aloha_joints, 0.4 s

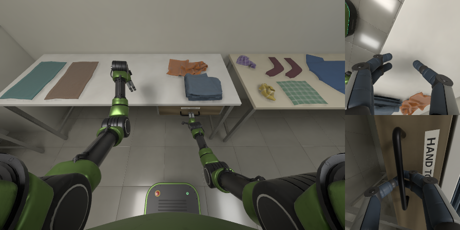R joints -8 13 62 -7 -40 11, 716 -154 689, 97 2 -26, 26 1 97, 0, tips 0 -7 143, 12 3 143, -12 3 143. L joints 6 46 65 -9 -67 -157, 798 303 931, 11 -9 -99, 90 44 6, 44, tips 0 31 146, 12 -30 147, -12 -30 147. Torso joints 557. Base. Head 0 55. Camera 108 0 1552, 57 0 -82, 0 -100 0
[0.111, 0.802, 1.127, -0.155, -1.173, -2.748, 0.35, 0.000, 0.031, 0.146, 0.012, -0.030, 0.147, -0.012, -0.030, 0.147, -0.143, 0.222, 1.084, -0.114, -0.696, 0.189, 0.00, 0.000, -0.007, 0.143, 0.012, 0.003, 0.143, -0.012, 0.003, 0.143, 0.557, 0.000, 0.000, 0.000, 0.001, 0.958]

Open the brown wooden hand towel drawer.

[0.112, 0.800, 1.132, -0.155, -1.175, -2.748, 0.35, 0.000, 0.031, 0.146, 0.012, -0.029, 0.147, -0.012, -0.029, 0.147, -0.144, 0.219, 1.095, -0.113, -0.702, 0.188, 0.00, 0.000, 0.017, 0.128, 0.012, -0.012, 0.135, -0.012, -0.011, 0.136, 0.558, 0.000, 0.000, 0.000, -0.002, 0.958]
